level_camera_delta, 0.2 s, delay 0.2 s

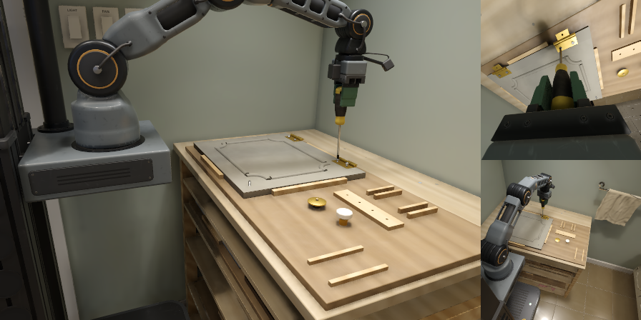R 278 157 925, -1 100 0, 16 0 -99, 32. Base. Camera 362, 0 33 94, 100 -1 0

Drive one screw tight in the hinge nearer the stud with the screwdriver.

R499503502498607500469 B500500500
